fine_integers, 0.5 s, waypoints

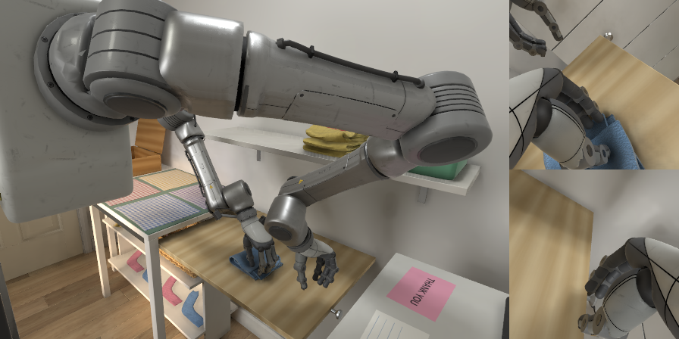R 497 -238 816, 0 0 -100, 97 -26 0, 30, tips 15 27 135, 25 74 135, 6 74 135, -12 74 132. L 508 -39 752, 4 0 -100, 9 100 0, 30, tips 15 -27 134, 25 -73 136, 7 -74 136, -12 -75 131. Base. Camera -69 -563 1299, 70 66 -29, 69 -72 2
49705,-23768,81648,24929,19095,-8,3031,1467,2708,13451,2474,7357,13522,646,7360,13514,-1171,7424,13158,50783,-3939,75229,1388,30982,49,3004,1475,-2739,13415,2457,-7331,13559,653,-7395,13550,-1174,-7466,13103,0,0,0

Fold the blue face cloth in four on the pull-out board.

49725,-23772,81637,24925,19094,-14,3052,1480,2670,13397,2483,7399,13482,644,7366,13511,-1169,7429,13155,50836,-3314,75025,1392,30945,212,0,1978,-6814,11712,2231,-4914,12740,652,-6020,13054,-1173,-6740,13102,-2,2,2
